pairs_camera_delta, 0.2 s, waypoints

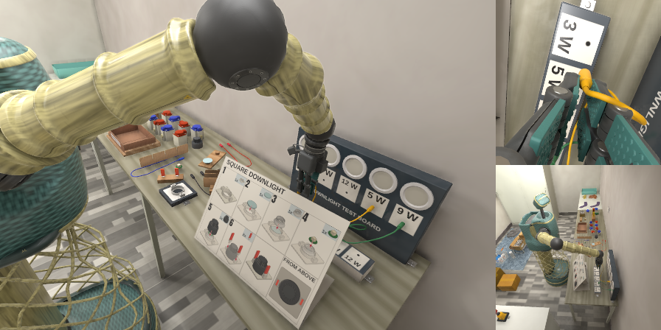R 195 79 876, -6 83 55, 76 -32 57, 11. Base. Camera 685, 4 -85 -53

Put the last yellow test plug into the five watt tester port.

position x=+27 y=+70 z=+13 rotation rx=+0.2 ry=-0.1 rz=+0.1 grip=-11 | base forward=+0 left=+0 turn_left=+0.0
